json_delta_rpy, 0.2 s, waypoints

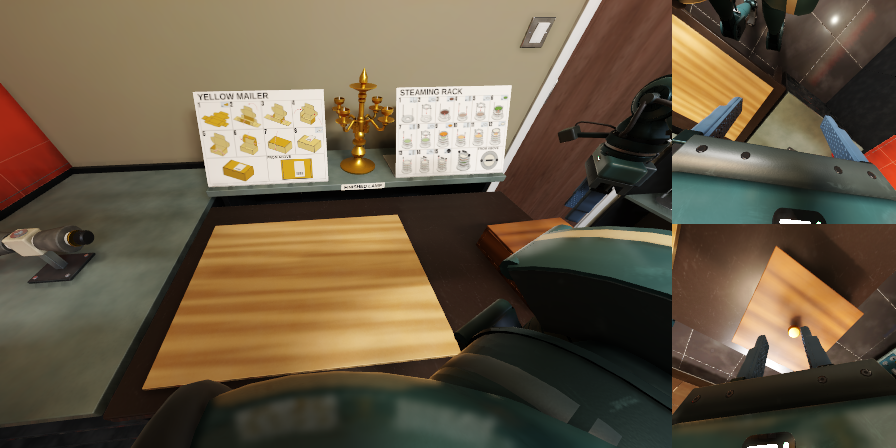R 174 -663 199, 0 0 -100, 40 -92 0, 46. L 263 235 419, 0 0 -100, 0 100 0, 110. Base. Head -30 42. Camera 102 -41 491, 64 -37 -67, -50 -87 0

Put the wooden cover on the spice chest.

{"right": {"position": {"x": 15.5, "y": 12.9, "z": 4.0}, "rotation": {"roll": 0.1, "pitch": -0.1, "yaw": 0.0}}, "left": {"position": {"x": 0.1, "y": -0.3, "z": 0.1}}, "base": {"forward": 0.1, "left": 0.0, "turn_left": 0.0}, "head": {"pan": 0.2, "tilt": 0.0}}
